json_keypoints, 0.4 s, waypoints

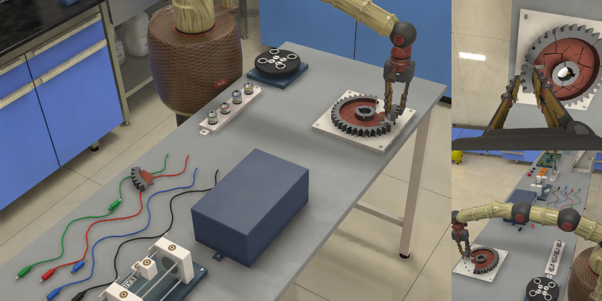R 812 339 86, 1 0 -100, -85 -52 -1, 29. Base. Camera 2020 -985 1304, -69 37 -62, 52 85 -7
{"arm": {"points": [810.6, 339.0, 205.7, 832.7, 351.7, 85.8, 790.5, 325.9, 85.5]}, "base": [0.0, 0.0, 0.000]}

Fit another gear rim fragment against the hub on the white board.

{"arm": {"points": [811.4, 340.1, 198.8, 831.3, 351.5, 78.9, 793.0, 328.1, 78.7]}, "base": [-0.1, 0.1, 0.000]}
